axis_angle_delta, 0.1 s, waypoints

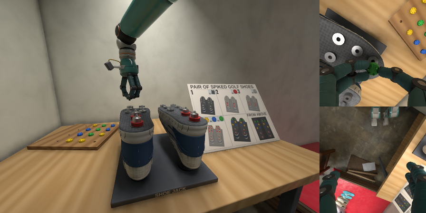R 412 -151 347, 0 0 -100, 1 100 0, 126, tips 0 -75 146, 12 74 147, -12 74 147. L 382 456 206, 0 0 -100, 2 100 0, 14, tips 0 18 130, 12 -14 131, -12 -13 131. Base. Head 46 11. Camera 171 67 257, 68 70 -19, 72 -70 0

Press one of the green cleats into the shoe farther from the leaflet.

right position: 0.0 0.0 0.0; rotation: 0.48 -0.58 -0.66 0.3
left position: 0.0 0.0 -2.0; rotation: -0.37 -0.21 -0.90 0.5; gripper: 0.0; thumb: 0.0 -0.4 -0.1; index: 0.0 0.4 -0.2; middle: 0.0 0.4 -0.2
base: 0.0 0.0 0.0
head: -0.7 0.1
